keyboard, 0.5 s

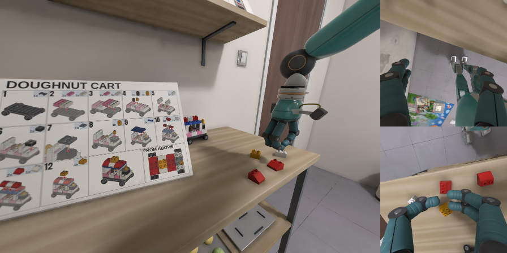R 277 168 365, 0 100 -1, -92 0 -39, 13, tips 0 -15 130, 12 14 131, -12 15 131. L -390 16 -122, -1 100 0, 69 1 72, 126, tips 0 75 145, 12 -74 147, -12 -74 147. Base. Head -46 15. Camera 237, 0 27 96, 100 0 0

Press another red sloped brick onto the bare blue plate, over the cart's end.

R> f7
